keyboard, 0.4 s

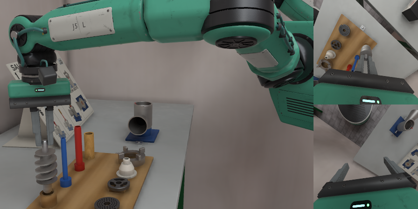R 140 24 1310, 0 100 0, -80 0 -61, 110. L -226 234 608, 1 100 -1, -95 1 -33, 11. Camera 393, 0 25 97, 100 -2 0

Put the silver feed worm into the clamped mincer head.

L> d13 r81 w32 e2 x11
